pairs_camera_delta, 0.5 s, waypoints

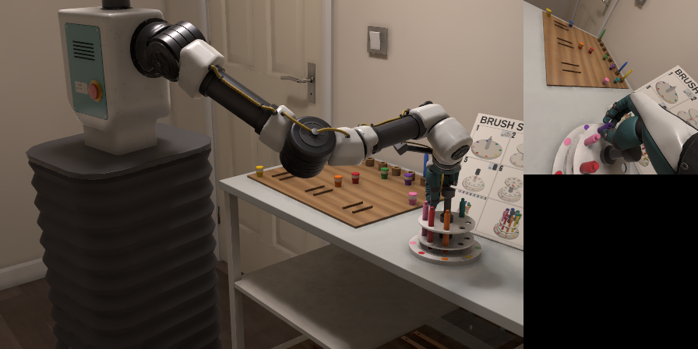R 404 61 1585, 3 91 42, 17 -42 89, 8, tips 15 34 124, 24 57 126, 6 57 125, -10 43 56, -22 42 51. Base. Camera 691, -3 -95 -32

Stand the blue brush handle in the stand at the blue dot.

position x=+1 y=-39 z=-2 rotation rx=+0.1 ry=+1.4 rz=+0.5 grip=+12 thumb thumb_x=+0 thumb_y=-5 thumb_z=+0 index index_x=+0 index_y=+7 index_z=+0 middle middle_x=+0 middle_y=+8 middle_z=+0 ring ring_x=+0 ring_y=-2 ring_z=+7 little little_x=+1 little_y=-3 little_z=+8 | base forward=+0 left=+0 turn_left=+0.0
